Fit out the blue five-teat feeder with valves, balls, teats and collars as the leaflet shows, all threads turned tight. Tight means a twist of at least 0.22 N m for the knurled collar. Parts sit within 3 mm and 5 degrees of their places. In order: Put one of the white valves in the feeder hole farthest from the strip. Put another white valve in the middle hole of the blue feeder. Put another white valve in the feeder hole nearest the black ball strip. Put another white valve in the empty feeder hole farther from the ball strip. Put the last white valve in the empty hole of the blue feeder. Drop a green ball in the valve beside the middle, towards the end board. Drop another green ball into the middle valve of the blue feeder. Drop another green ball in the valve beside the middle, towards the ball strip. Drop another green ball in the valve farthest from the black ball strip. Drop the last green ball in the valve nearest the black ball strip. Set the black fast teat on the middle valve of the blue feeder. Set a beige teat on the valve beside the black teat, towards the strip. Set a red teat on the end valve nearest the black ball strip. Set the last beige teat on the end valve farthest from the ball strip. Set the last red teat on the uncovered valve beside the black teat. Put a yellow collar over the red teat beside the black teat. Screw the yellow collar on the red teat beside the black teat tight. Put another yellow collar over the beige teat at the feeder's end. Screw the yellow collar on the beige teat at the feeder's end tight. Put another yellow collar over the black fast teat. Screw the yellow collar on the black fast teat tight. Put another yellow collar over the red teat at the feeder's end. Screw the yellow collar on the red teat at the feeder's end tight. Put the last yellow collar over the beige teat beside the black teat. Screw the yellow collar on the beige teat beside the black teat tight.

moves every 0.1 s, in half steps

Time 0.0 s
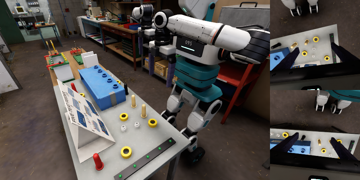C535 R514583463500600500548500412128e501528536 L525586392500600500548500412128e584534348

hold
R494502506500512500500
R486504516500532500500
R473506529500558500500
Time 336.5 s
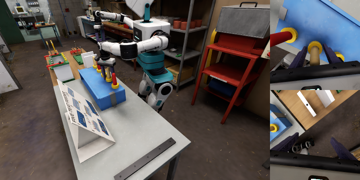C535 R407595608500600500521500598128e466545652 L443631475500600500403500525065e488555416

L500500500500394500500
L500500500500428500500e498492504
L500500500500472500500
hold
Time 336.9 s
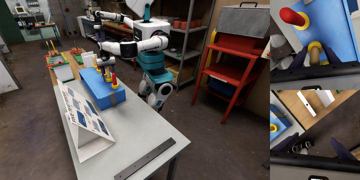C535 R407595609500600500521500598128e466545652 L443631475500600500404500473065e488554416

L500500500500500500482
hold
hold
hold
hold
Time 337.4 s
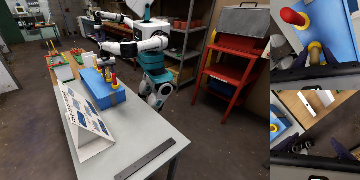C535 R407595608500600500521500598128e466545652 L443631475500600500404500472053e488554416

hold
L500500500500504500500
L500500500500538500492
L500500500500580500500
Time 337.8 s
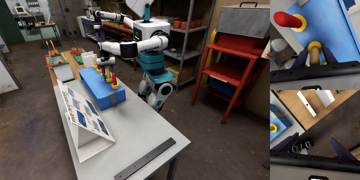C535 R407595608500600500521500598128e466545652 L443631475500600500400500492053e488554416

L500500500500602500500
L500500500500606500500
L500500500500608500500
L500500500500608500500
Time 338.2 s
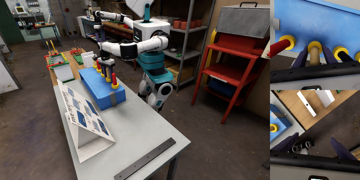C535 R407595608500600500521500598128e466545652 L443632475500600500425500567053e488556416

L500500500500608500500e500498500
L500500500500608500500
L500500500500608500500
L500500500500608500500
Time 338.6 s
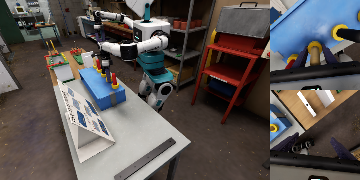C535 R407595608500600500521500598128e466545652 L443632475500600500497500600053e488556416

L500500500500608500500
L500500500500608500500e500498500
L500500500500608500500
L500500500500608500500
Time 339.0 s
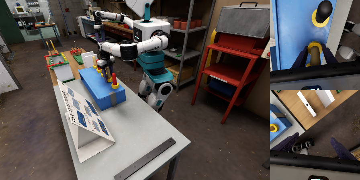C535 R407595609500600500521500598128e466545652 L443632475500600500571500571053e488556416

L500500500500608500500
L500500500500608500500
L500500500500608500500
L500500500500608500500e500498500
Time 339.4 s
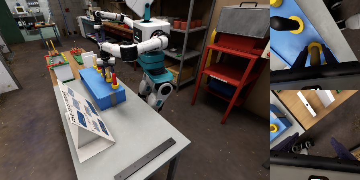C535 R407595608500600500521500598128e466545652 L443632475500600500600500497053e488558416

L500500500500608500500
L500500500500608500500
L500500500500608500500
L500500500500608500500
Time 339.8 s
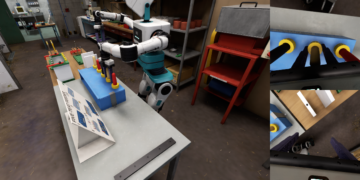C535 R407595608500600500521500598128e466544652 L443632475500600500566500425053e488558416

L500500500500608500500e502494499
L500500500500608500500
L500500500500608500500
L500500500500608500500
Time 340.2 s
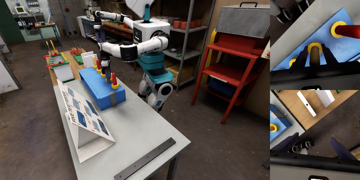C535 R407595608500600500521500598128e466545652 L443632475500600500491500400053e488558416

L500500500500608500500
L500500500500606500500
L500500500500572500500
L500500500500528500500
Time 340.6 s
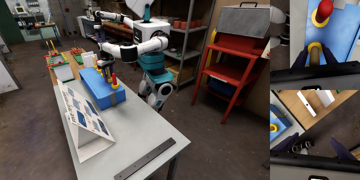C535 R407595608500600500521500598128e466545652 L443632475500600500435500424053e488559416

L500500500500506500500
hold
L500500500500500500512
hold
hold
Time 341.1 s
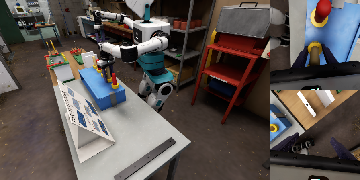C535 R407595608500600500521500598128e466545652 L443632475500600500434500425059e488559416

hold
L500500500500496500500
L500500500500464500500e500492500
L500500500500420500500
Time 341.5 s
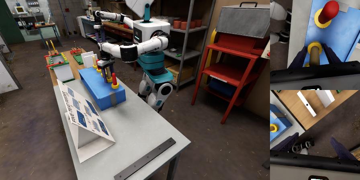C535 R407595608500600500521500598128e466545652 L443632475500600500450500413065e488558416

L500500500500398500500
L500500500500392500500
L500498500500392500500
L500500500500392500500
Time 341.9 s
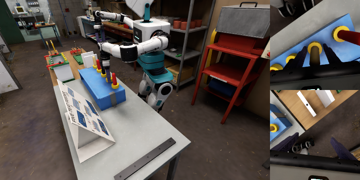C535 R407595608500600500521500598128e466545652 L443632475500600500528500404065e488558416

L500500500500392500500e500496500
L500500500500392500500
L501500502500390500500
L500500500500390500500e502494499
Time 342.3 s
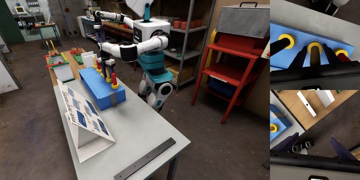C535 R407595609500600500521500598128e466545652 L443632475500600500590500456065e488558416

L500500500501392502500
L500500500501392502500
L500500500500392500500
L500500500500392500500
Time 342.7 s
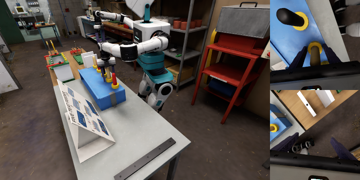C535 R407595608500600500521500598128e466545652 L443632475500600500594500535065e488557416

L500500500500392500500
L500500500500392500500e500494500
L500500500500392500500
L500500500500392500500
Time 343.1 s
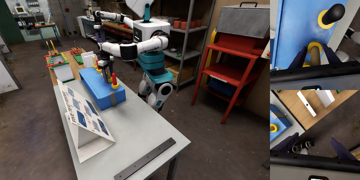C535 R407595608500600500521500598128e466545652 L443632475500600500539500592065e488556416

L500500500500392500500
L500500500500392500500
L500500500500392500500e500496500
L500500500500394500500
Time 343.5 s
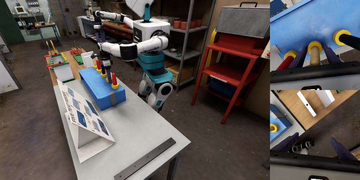C535 R407595608500600500521500598128e466545652 L443632475500600500459500591065e488557416

L500500500500428500500
L500500500500470500500
L500500500
L500500500500500500481
hold
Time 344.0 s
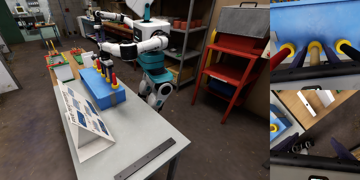C535 R407595608500600500521500598128e466545652 L443632475500600500439500580065e488556416

hold
hold
hold
hold
L500500500500504500492
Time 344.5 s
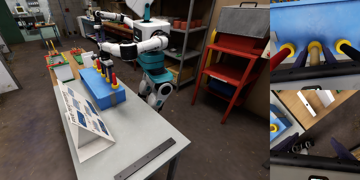C535 R407595609500600500521500598128e466545652 L443632475500600500440500580053e488556416

L500500500500538500500
L500500500500580500500
L500500500500602500500e500500500
L500500500501606502500
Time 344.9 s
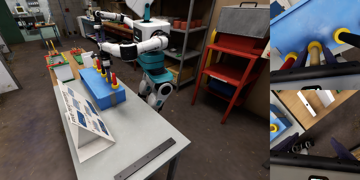C535 R407595608500600500521500598128e466545652 L443632475500600500485500599052e488557416

L500500500500608500500
L500500500500608500500
L500500500500608500500e500500500
L500500500500608500500
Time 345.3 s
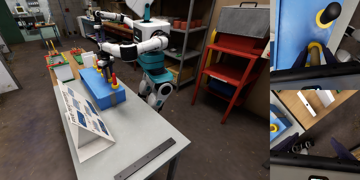C535 R407595608500600500521500598128e466545652 L443632475500600500562500579052e488557416

L500500500500608500500
L500500500500608500500
L500500500500608500500e502494499
L500500500500608500500
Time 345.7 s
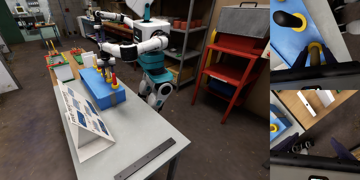C535 R407595609500600500521500598128e466545652 L443632475500600500600500509052e488557416

L500500500500608500500
L500500500500608500500
L500500500500608500500
L500500500500608500500
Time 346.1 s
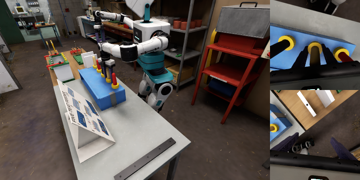C535 R407595608500600500521500598128e466545652 L443633475500600500575500434052e488558416

L500500500500608500500
L500500500500608500500e500498500
L500500500500608500500
L500500500500606500504
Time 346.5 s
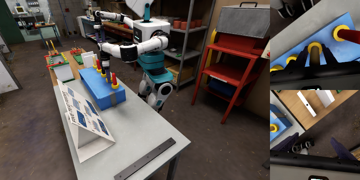C535 R407595608500600500521500598128e466545652 L442633475500600500506500400053e488558416

L503502501500576500490
L503502501500534500490
hold
hold
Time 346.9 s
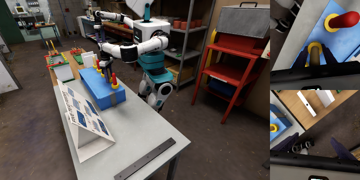C535 R407595608500600500521500598128e466545652 L443633475500600500472500404052e488558416

L500500500500500500504
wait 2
L500500500500530500500
L500500500500554500500
L500500500500542500500
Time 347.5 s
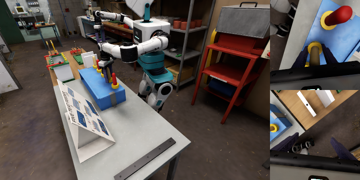C535 R407595609500600500521500598128e466545652 L443633475500600500455500411053e489559416

hold
L500500500500506500490
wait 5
L500500500500504500512
hold
hold
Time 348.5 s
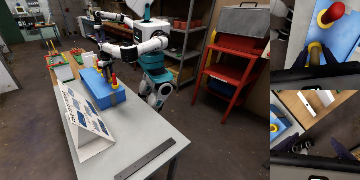C535 R407595608500600500521500598128e466545652 L443633475500600500449500414053e489559416

hold
hold
hold
hold
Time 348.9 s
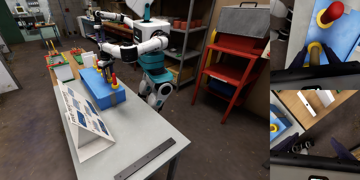C535 R407595608500600500521500598128e466545652 L443633475500600500448500415065e489559416

hold
L500476500
L500446500e501468502
L500412500e502454503
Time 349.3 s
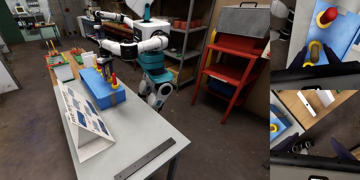C535 R407595608500600500521500598128e466545652 L443625475500600500448500415065e489556416

L502390499499500498540e505446504
L502378496499500498540e506444506
L505376490500500500540e512442504
L522388467500500500540
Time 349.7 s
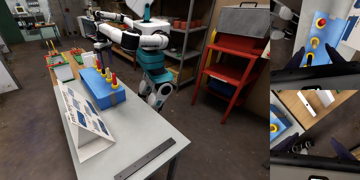C535 R407595609500600500521500598128e466545652 L444598474499600500448500415092e491543417

L537404443500500500540
L540418436499500498525
L536432444
L526450459
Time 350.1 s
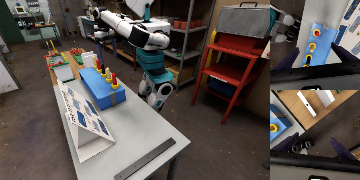C535 R407595608500600500521500598128e466545652 L452581461500600500448500415128e501538411

L516468473
L509486487
L502496496500500500500
hold
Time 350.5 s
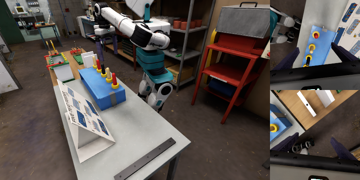C535 R407595609500600500521500598128e466545652 L454578459500600500448500415128e504537409

hold
hold
hold
hold
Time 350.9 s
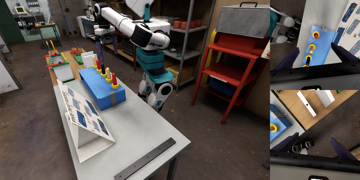C535 R407595608500600500521500598128e466545652 L454578459500600500448500415128e504537409

hold
hold
hold
hold
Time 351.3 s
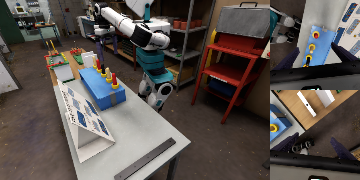C535 R407595608500600500521500598128e466545652 L454578459500600500448500415128e504537409

done
